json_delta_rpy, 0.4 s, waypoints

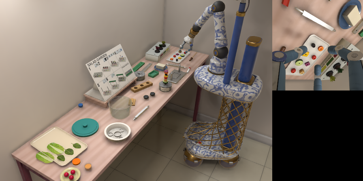R 442 -160 1012, 39 8 -92, 91 14 40, 54, tips 0 -35 147, 30 17 146, -30 18 147. Base. Camera -440 2019 2074, 45 -70 -55, -84 -54 0

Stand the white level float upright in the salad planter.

{"arm": {"position": {"x": -113.5, "y": 25.5, "z": -85.1}, "rotation": {"roll": 14.7, "pitch": 14.8, "yaw": 21.3}, "thumb": {"thumb_x": 0.0, "thumb_y": 0.1, "thumb_z": 0.0}, "index": {"index_x": 0.1, "index_y": 0.0, "index_z": -0.1}, "middle": {"middle_x": -0.1, "middle_y": 0.3, "middle_z": -0.1}}}
